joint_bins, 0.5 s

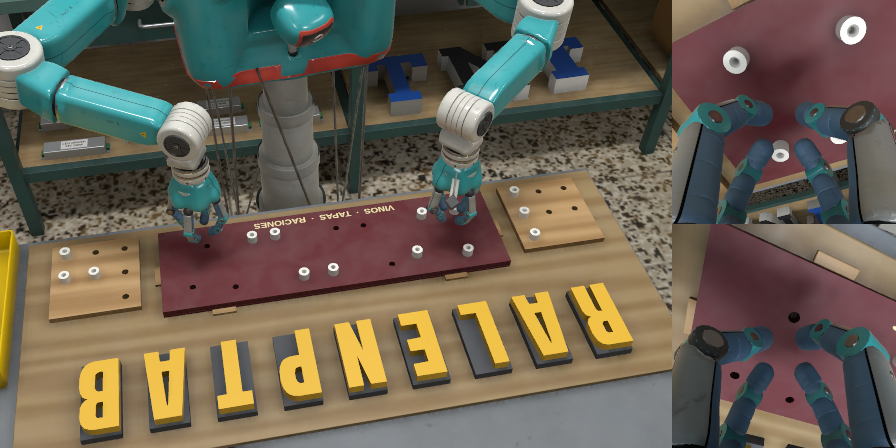R joints 75 62 -75 107 88 -82 -2, 443 -252 82, 0 -1 -100, 46 89 -1, 26, tips 0 -19 123, 19 0 123, 0 20 123, -20 0 123. L joints 78 41 -72 81 -94 87 -18, 528 174 85, 0 0 -100, 29 -96 0, 26, tips 0 20 123, 20 0 123, 0 -20 123, -20 0 123. Torso joints 469. Base. Camera 1440 -298 1115, -66 19 -73, 28 96 0

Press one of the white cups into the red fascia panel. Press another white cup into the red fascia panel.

106 178 136 117 137 138 65 54 128 128 128 128 128 128 128 128 128 128 128 128 106 189 134 181 131 121 117 54 128 128 128 128 128 128 128 128 128 128 128 128 128 128 128 128
